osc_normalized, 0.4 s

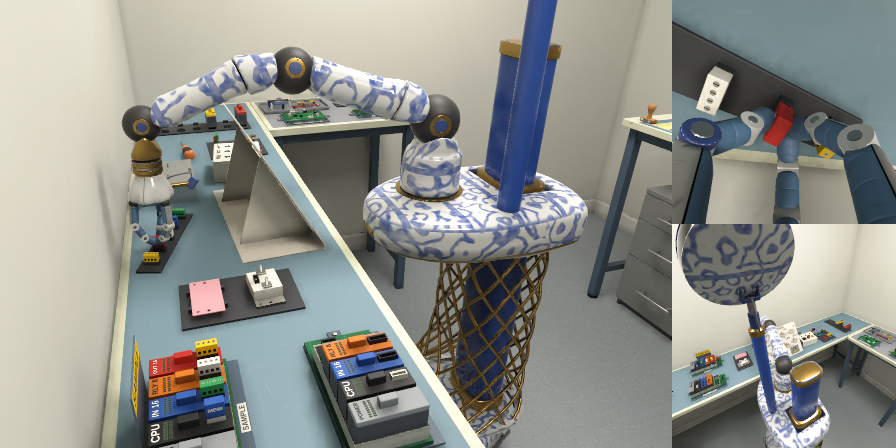R 694 -31 38, 3 8 -100, 29 95 9, 6, tips 0 -16 146, 5 7 143, -5 7 143. Base. Camera 616 1037 578, -26 -85 -45, -96 29 0

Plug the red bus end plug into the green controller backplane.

[-0.008, 0.055, 0.166, -0.004, -0.057, 0.014, 0.57, 0.000, 0.017, -0.017, -0.017, -0.014, -0.019, 0.023, -0.014, -0.020, 0.000, 0.000, 0.000]
